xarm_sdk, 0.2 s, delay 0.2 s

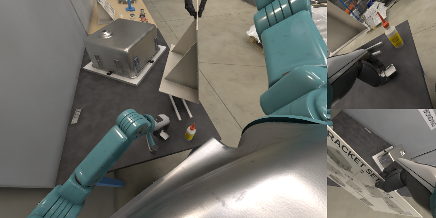R 520 -458 1146, -13 -24 -96, 69 68 -26, 0, tips 16 39 124, 22 51 125, 4 52 125. L 332 -160 807, -1 2 -100, -23 97 2, 21, tips 15 -28 125, 21 -63 126, 4 -65 125. Base. Head -35 55. Camera 147 -42 1301, 47 -33 -82, -57 -82 0
right.set_servo_cartesian([520.0, -458.0, 1146.1, -164.8, 4.1, 135.8])
right.set_gripper_position(0)
right.move_thumb(16.1, 39.4, 124.1)
right.move_index(21.8, 51.1, 124.9)
right.move_middle(3.8, 52.0, 124.8)
left.set_servo_cartesian([331.8, -160.1, 806.9, 178.9, -0.4, -166.6])
left.set_gripper_position(188)
left.move_thumb(15.3, -27.7, 124.5)
left.move_index(21.5, -63.2, 125.7)
left.move_middle(4.1, -64.5, 125.3)
base.move(0.0, 0.0, 0.0)
head.move(-35.1, 55.1)

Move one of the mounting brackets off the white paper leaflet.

right.set_servo_cartesian([519.7, -457.6, 1147.3, -164.7, 4.1, 135.8])
right.move_thumb(19.7, 64.3, 112.2)
right.move_index(19.1, 33.1, 115.9)
right.move_middle(4.6, 43.8, 120.4)
left.set_servo_cartesian([330.9, -159.4, 805.2, 179.0, -0.4, -166.1])
left.set_gripper_position(55)
left.move_thumb(18.3, -42.7, 120.5)
left.move_index(20.9, -53.4, 122.8)
left.move_middle(4.3, -59.7, 123.3)
base.move(0.0, 0.1, 0.0)
head.move(-35.0, 55.0)
